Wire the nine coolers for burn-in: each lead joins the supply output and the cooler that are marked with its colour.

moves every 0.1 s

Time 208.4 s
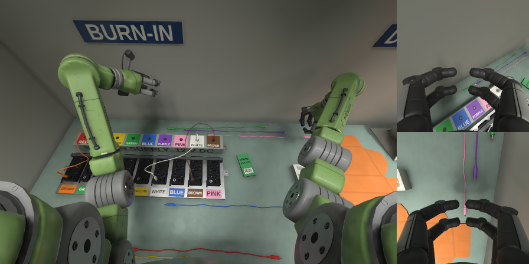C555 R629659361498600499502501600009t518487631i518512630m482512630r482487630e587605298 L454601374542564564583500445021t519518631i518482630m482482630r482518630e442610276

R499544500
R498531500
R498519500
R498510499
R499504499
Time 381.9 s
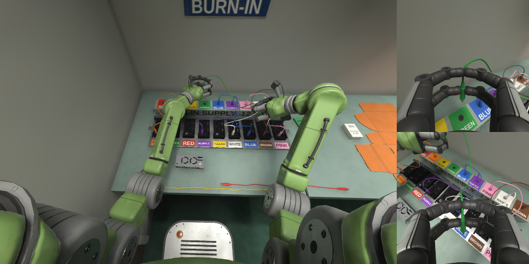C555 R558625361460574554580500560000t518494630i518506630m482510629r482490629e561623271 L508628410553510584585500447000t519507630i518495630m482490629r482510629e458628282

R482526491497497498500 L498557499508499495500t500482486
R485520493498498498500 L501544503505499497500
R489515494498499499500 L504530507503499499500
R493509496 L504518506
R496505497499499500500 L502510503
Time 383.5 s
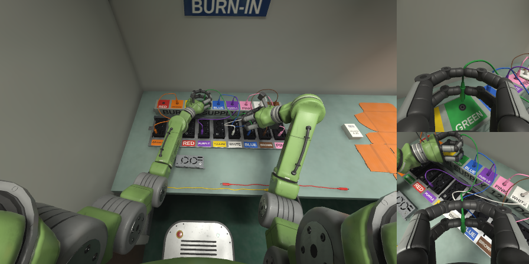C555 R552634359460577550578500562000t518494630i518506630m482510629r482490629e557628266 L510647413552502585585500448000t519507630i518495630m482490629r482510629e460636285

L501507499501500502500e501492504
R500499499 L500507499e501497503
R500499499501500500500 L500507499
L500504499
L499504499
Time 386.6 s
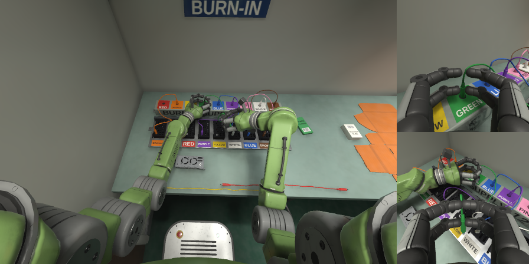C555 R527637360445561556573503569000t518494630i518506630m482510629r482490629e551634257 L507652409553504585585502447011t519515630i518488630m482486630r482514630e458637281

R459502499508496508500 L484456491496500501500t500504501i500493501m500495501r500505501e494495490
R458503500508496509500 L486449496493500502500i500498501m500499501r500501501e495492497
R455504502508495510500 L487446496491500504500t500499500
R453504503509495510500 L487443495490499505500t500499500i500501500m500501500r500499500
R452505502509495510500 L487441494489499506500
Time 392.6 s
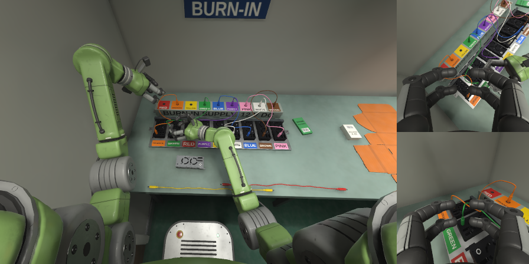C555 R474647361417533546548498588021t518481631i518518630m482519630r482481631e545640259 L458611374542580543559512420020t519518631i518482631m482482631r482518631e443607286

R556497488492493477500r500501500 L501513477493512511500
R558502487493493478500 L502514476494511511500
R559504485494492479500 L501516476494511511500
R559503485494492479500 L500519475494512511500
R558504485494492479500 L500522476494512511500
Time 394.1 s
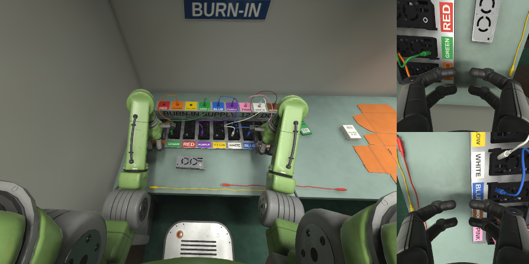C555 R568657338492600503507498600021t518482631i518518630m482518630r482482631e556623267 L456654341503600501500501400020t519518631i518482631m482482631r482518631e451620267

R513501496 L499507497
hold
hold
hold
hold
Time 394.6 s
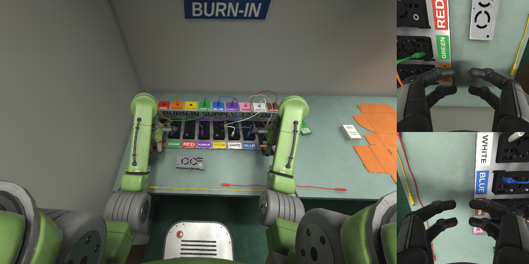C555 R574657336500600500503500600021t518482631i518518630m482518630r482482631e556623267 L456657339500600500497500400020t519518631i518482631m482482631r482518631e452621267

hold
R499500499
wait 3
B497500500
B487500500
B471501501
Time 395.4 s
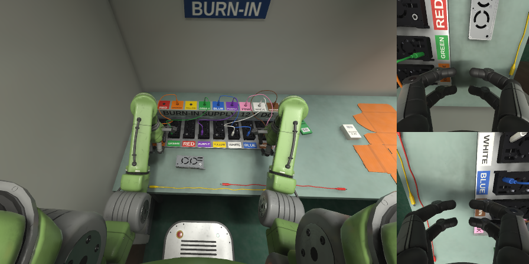C555 R574658335500600500503500600021t518482631i518518630m482518630r482482631e555623265 L456658339500600500497500400020t519518631i518482631m482482631r482518631e452621265

B457501501
B448502501
B444502500
L499500499 B445502500
B453501501
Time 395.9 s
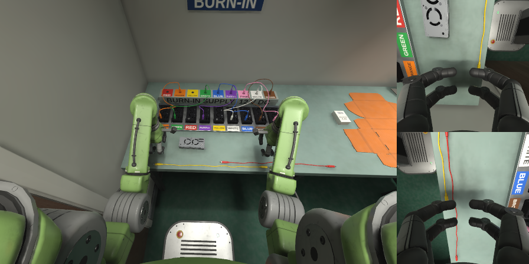C555 R574657337500600501503499600021t518482631i518518630m482518630r482482631e556623268 L456657340500600501497501400020t519518631i518482631m482482631r482518631e452621268

B465501501
B479500500
hold
hold
hold
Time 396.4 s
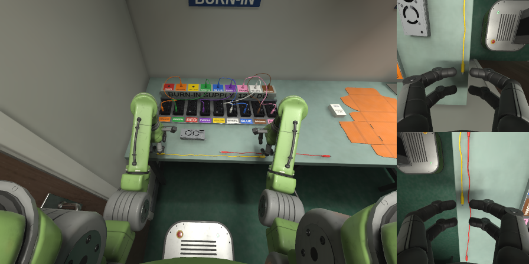C555 R574657337500600500503500600021t518482631i518518630m482518630r482482631e556623268 L456657340500600500497500400020t519518631i518482631m482482631r482518631e452621268

hold
hold
hold
hold
hold
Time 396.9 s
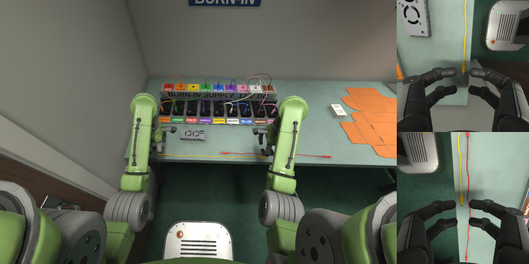C555 R574657336500600500503500600021t518482631i518518630m482518630r482482631e556623267 L456657339500600500497500400020t519518631i518482631m482482631r482518631e452621267

hold
hold
R493506497 L507506498
R486515494e495508492 L513515496e503506496
R486529494e494512489 L514529496e502508493
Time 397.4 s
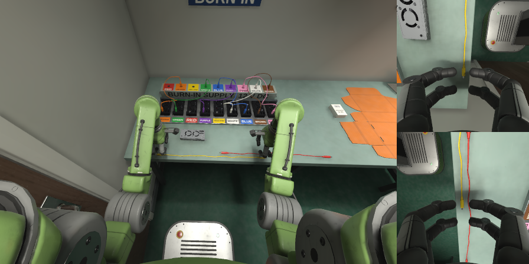C555 R571661335500600500503500600021t518482631i518518630m482518630r482482631e554625265 L459661339500600500497500400020t519518631i518482631m482482631r482518631e452622266

R491538495 L509538497
R500534497e499514492 L500534499e500510496
R508523499 L492524500
R508513499 L491514499
R505506499 L494507499
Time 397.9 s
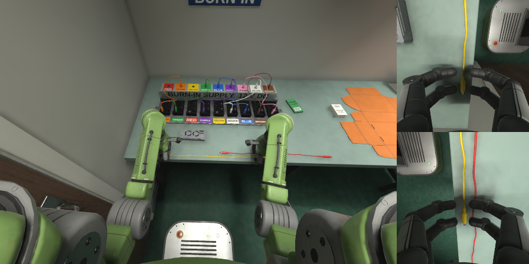C555 R572676334500600500503500600021t518482631i518518630m482518630r482482631e554631261 L459676339500600500497500400020t519518631i518482631m482482631r482518631e452627263

R502502499e500500501 Le499508501
hold
L500499499
hold
L500500499
hold
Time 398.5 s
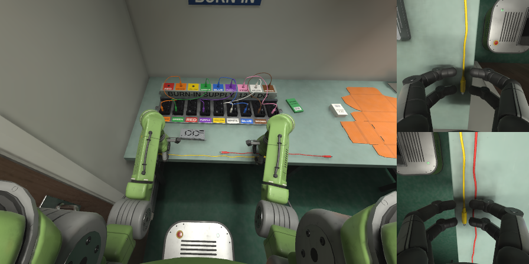C555 R572676334500600500503500600021t518482631i518518630m482518630r482482631e554630261 L458676339500600500497500400020t519518631i518482631m482482631r482518631e452628263

L500500499
R498501499 L501501499500500499500
R496503499 L502503498
R497507499 L502507498
R498509499 L501510499
R500509499 L500509500
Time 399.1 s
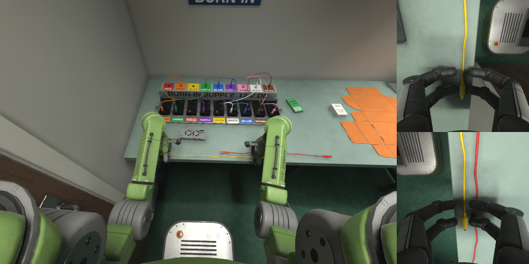C555 R571678334500600500503500600021t518482631i518518630m482518630r482482631e553631261 L459678338501600500497500400020t519518631i518482631m482482631r482518631e452629263

R500507499 L499507499
hold
R500503498
Ri500500501 L500502499
Rt500503500i500498501m500499502r500503500 Lt500498500i500503500m500502500r500498500
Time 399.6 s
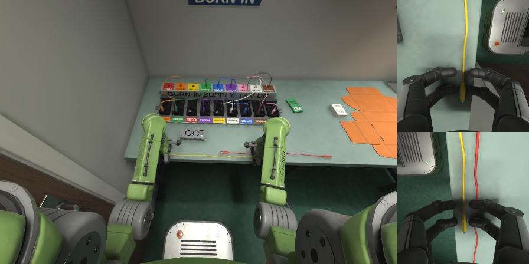C555 R571680335500600501503499600021t518482631i518518630m482518629r482482631e553632261 L459680339501600500497500400020t519518630i518482630m482482630r482518630e452630263

Rt500505500i500496501m500497502r500505500 Lt500496500i500505500m500505500r500496500
Ri500495500r500505500
Rt500504500i500495500m500496501r500505500 Lt500497501i500505501m500504501r500496501
Rt500503500i500495500m500500501r500505500 Lt500497501i500504501m500504501r500496501
Rt500503500i500495500r500505500 Li500505501m500504501r500496501
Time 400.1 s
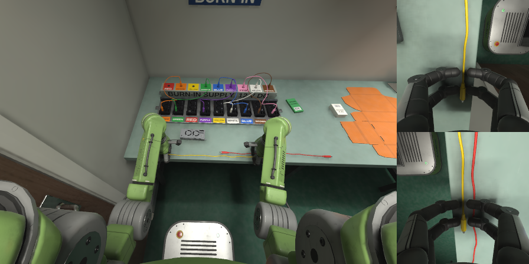C555 R571680335500600501503499600011t518487631i518514631m482516630r482488631e553632261 L459680339501600500497500400010t519513630i518487630m482487630r482513630e452630263

Rt500503500i500495500r500505500 Lt500497500i500505500m500505500r500498500
Rt500503500i500495500r500505500 Lt500496500i500505500m500499500r500501500
Rt500504500i500495500r500505500 Lt500496500i500505500m500499500
Rt500504500i500495500r500500499 Lt500496500i500505500
Rt500504500i500494500 Lt500496500i500505500
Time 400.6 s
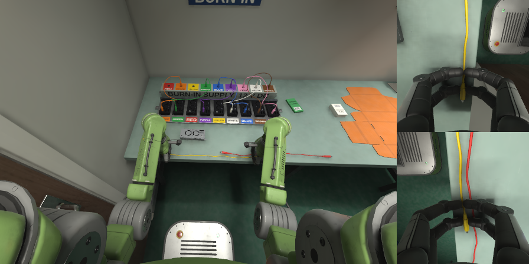C555 R571680335500600501503499600000t518492631i518508631m482516630r482493631e553632261 L459680339501600501497501400000t519509631i518493631m482488631r482513630e452630263

Rt500504499i500499499r500499499 Lt500496500i500506500
Rt500505499 Lt500497497i500507496m500506497r500494497
Rt500501498i500497498 Lt500489492i500517487m500518489r500483490
Rt500507494i500486492m500489495r500511493 Lt500483485i500526477m500526480r500474481
Rt500513489i500476483m500478487r500521485 Lt500481485i500528476m500527479r500474480
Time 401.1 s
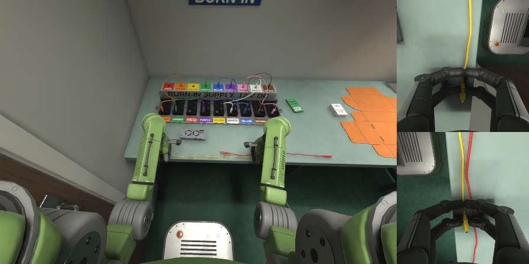C555 R571680335500600501503499600000t518494631i518508631m482516630r482493630e553632261 L459680339501600500497500400000t519508630i518495630m482491629r482511629e452630263

R500502497t500519484i500470475m500473480r500526478 L500501498m500526480
R499498497m500474482 L500497498i500527477
R498492498t500518485i500471476r500525479 L501491498m500525481r500474481
R498486499 L502485499
R498483499 L502483499
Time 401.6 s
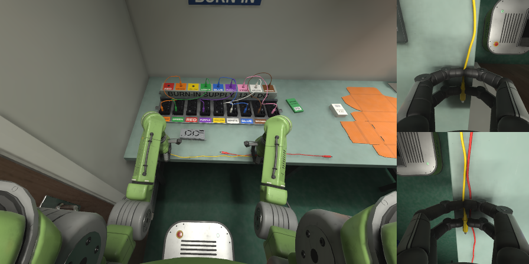C555 R571678334500600500503500600000t518494630i518507631m482514629r482494629e553630260 L459678338501600500497500400000t519507630i518495630m482491629r482511629e452628263

R498488499 L501488499
R499494499 L501494499
hold
hold
R499500499
hold
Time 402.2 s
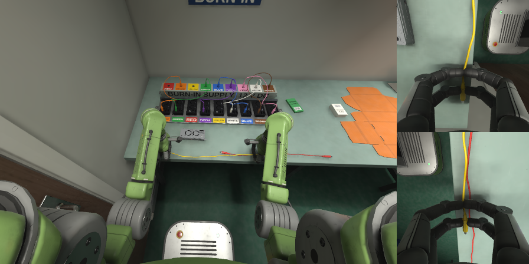C555 R570674334500600500503500600000t518494630i518507631m482514629r482494629e553629261 L460674338500600500497500400000t519507630i518495630m482491629r482510629e452627263

hold
hold
hold
R498487500500500501500 L501487500
R497472502501502502500 L503473502501498498500
R497457510504507506500 L504457509503492493500
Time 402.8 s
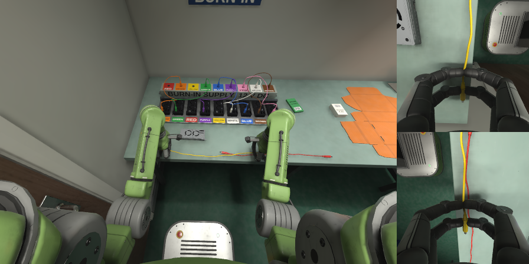C555 R569668335499600501504499600000t518494630i518507631m482514629r482494629e553626261 L460668339502600501498501400000t519507630i518495630m482491629r482510629e452624264

R496446518507513512500e507464512 L503445517506486488500e499486507
R497440523509518515500 L502440523508482484500
R499441526509521517500 L501442526508480482500
R499443527510521518500e513479515 L500443526509479482500e495487509
R500442527511521518500e513488515 L500442526509478482500
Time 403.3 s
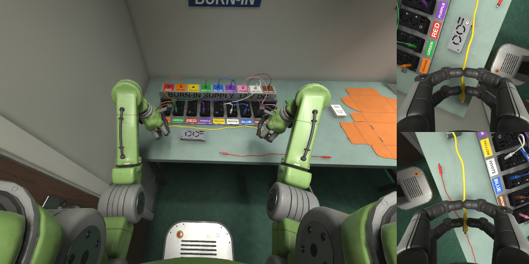C555 R568642347477596518535490593000t518494630i518507631m482514629r482494629e559610269 L462642350524595517529510405000t519507630i518495630m482491629r482510629e449615271

R500442526511521518500e513493516 L500442525509479482500
R500441525511521518500e512492514 L500442525510479482500
R500443524510521518500e511492511 L499443524510479482500e493492512
R500442525511522518500e506494507 L499441524510479482500e494493513
R500444524511522517500 L499444523510479482500
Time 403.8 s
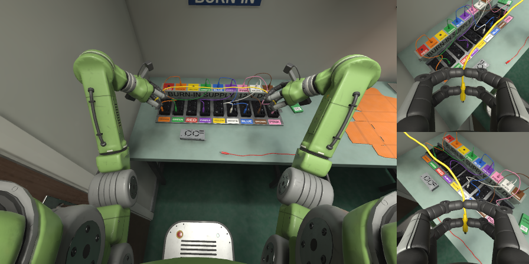C555 R567609362461578548571492570000t518494630i518507631m482514629r482494629e565604275 L463609366541578546567508427000t519507630i518495630m482491629r482510629e445607278

R501447522510520516500 L499448522509480483500
R501467513507512510500 L499467513506488489500
L499489503
L498499499501499500500
R501501498500500500500 L498501498
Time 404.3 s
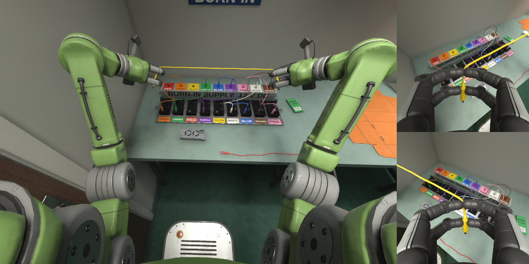C555 R567590371461564566586500551000t518494630i518507631m482514629r482494629e566601277 L463590374543564563583499444000t519507630i518495630m482491629r482510629e444604280

hold
hold
hold
B505497500
B516490500
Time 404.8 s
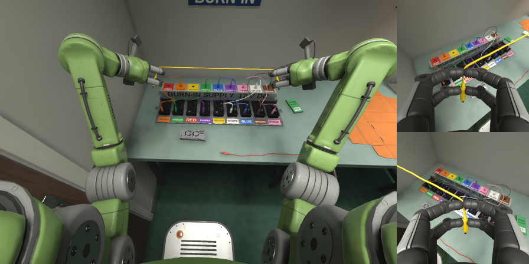C555 R567589371461564566586500551000t518494630i518507631m482514629r482494629e567601278 L463590374543564564583499445000t519507630i518495630m482491629r482510629e445604281

B529481500
B538474501
B544471501
B545471500
B541473500
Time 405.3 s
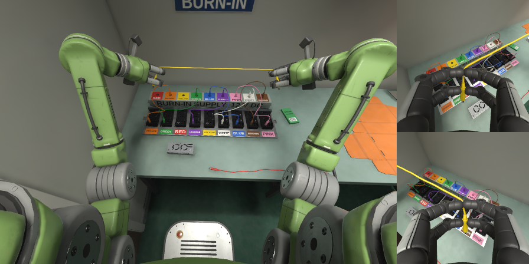C555 R567591371461564566586501551000t518494630i518507631m482514629r482494629e564601274 L463590374543564563583499445000t519507630i518495630m482491629r482510629e442604277

B532479501
B521487501
B508495500
hold
hold
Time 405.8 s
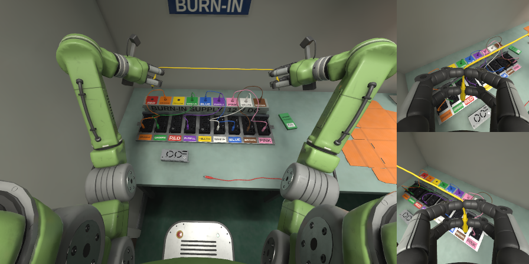C555 R567589370461564566586500551000t518494630i518507631m482514629r482494629e566601277 L462590373543564564583499445000t519507630i518495630m482491629r482510629e444604280

hold
hold
hold
hold
hold
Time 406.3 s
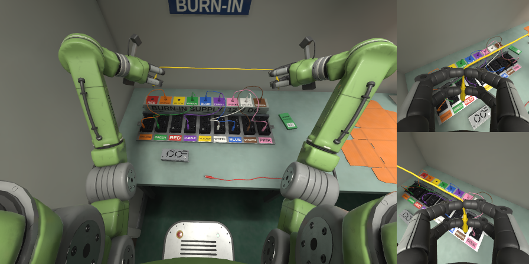C555 R567590371461564566586501551000t518494630i518507631m482514629r482494629e566601277 L463590374543564564583499445000t519507630i518495630m482491629r482510629e444604280

hold
hold
R499499499500500500500 L499499499500500500500
R500500500 L500500500
R500502499 L500502501500500500500
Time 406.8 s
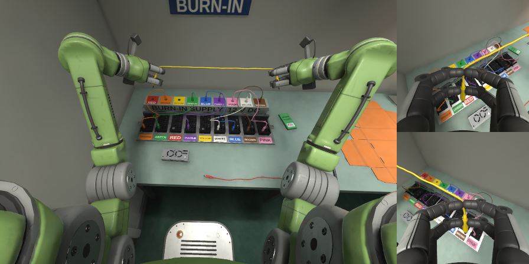C555 R567589371461564566586501550000t518494630i518507631m482514629r482494629e566600277 L463590374543564564583499445000t519507630i518495630m482491629r482510629e444604281

R495506498 L501504508502498499500
R487511498499499499500e495512502 L503506518506496498500e501503502
R477520498498498498500 L506511533510494496500
R469526498497497498500 L508515546513491495500
R466529498497497498500 L509516552514489494500
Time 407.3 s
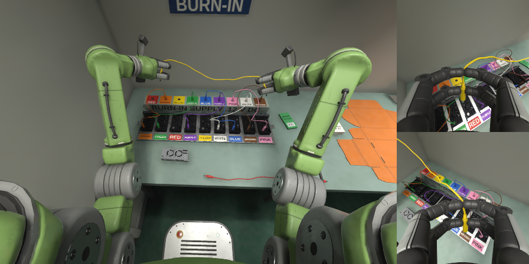C555 R556599370460567563585500553000t518494630i518507631m482514629r482494629e562606276 L466594392539551577589501455000t519507630i518495630m482491629r482510629e446608283

R466529498497497498500 L510518552515489494500
R467529497498497498500 L510522549516490494500
R467529496498498498500 L509528545516491494500
R467528496497498498500 L507539536516492494500
R467528497497497498500 L506548526515494494500
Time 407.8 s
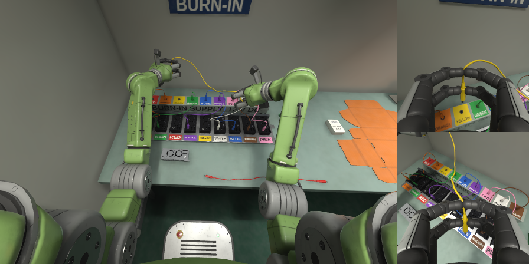C555 R540613369461571558583500556000t518494630i518507631m482514629r482494629e554614271 L470606415530527591595500469000t519507630i518495630m482491629r482510629e450619286

R466529498497497499500 L503557514514496495500
R467528498498497499500e490514497 L502558504512498497500e501516493
R469526497498497498500 L500556499510499498500
R472524497498498498500 L499552497509499498500
R476522497498498499500 L500544500507499498500
